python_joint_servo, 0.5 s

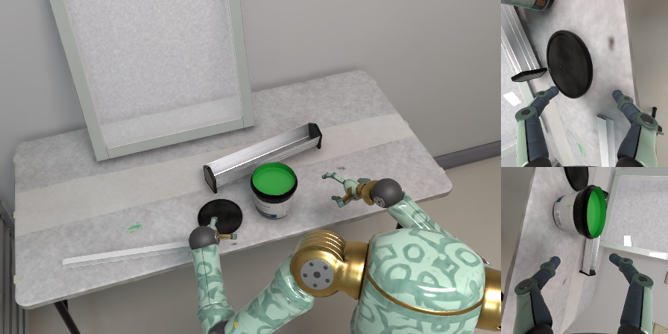R joints 44 0 -56 97 32 -59 3, 399 198 909, 38 76 -53, 23 48 85, 52, tips 0 -32 97, 0 32 97. L joints -25 30 43 105 55 -57 -19, 278 469 786, 65 12 -75, -74 -13 -66, 58, tips 0 36 96, 0 -33 97. Torso joints 344. Camera -491 126 1919, 66 20 -73, 27 -96 -3
right.servo_j([0.773, -0.008, -0.975, 1.696, 0.559, -1.024, 0.051])
right.gripper.move(0.052)
right.move_thumb(0.000, -0.032, 0.097)
right.move_index(0.000, 0.032, 0.097)
left.servo_j([-0.441, 0.529, 0.753, 1.835, 0.952, -0.996, -0.337])
left.gripper.move(0.058)
left.move_thumb(0.000, 0.036, 0.096)
left.move_index(0.000, -0.033, 0.097)
torso.move(0.344)

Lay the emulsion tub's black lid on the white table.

right.servo_j([0.774, -0.009, -0.974, 1.693, 0.560, -1.022, 0.050])
right.move_index(0.000, 0.031, 0.097)
left.servo_j([-0.597, 0.429, 0.954, 2.041, 1.109, -0.977, -0.396])
left.gripper.move(0.055)
left.move_thumb(0.000, 0.034, 0.097)
